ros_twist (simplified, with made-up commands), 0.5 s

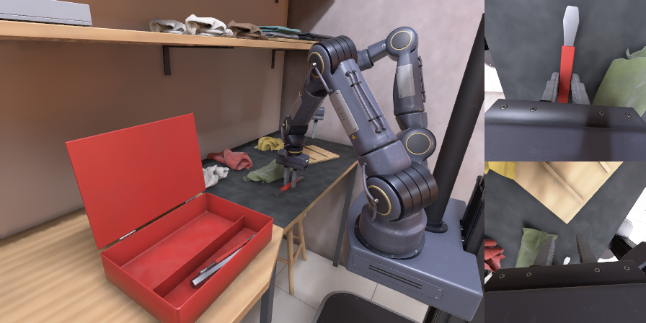R 447 -255 141, 0 0 -100, -94 -34 0, 37. L 411 -25 13, 0 0 -100, 100 -10 0, 21. Base. Camera 57 845 471, 51 -77 -38, -83 -56 2

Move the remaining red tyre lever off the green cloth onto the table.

right_twist: {linear: {x: 0.000, y: 0.000, z: 0.000}, angular: {x: 0.00, y: 0.00, z: 0.00}}
right_gripper: {position: 0.037}
left_twist: {linear: {x: 0.000, y: 0.001, z: 0.007}, angular: {x: 0.00, y: 0.00, z: 0.00}}
left_gripper: {position: 0.015}
cmd_vel: {linear: {x: 0.000, y: 0.000}, angular: {z: 0.000}}
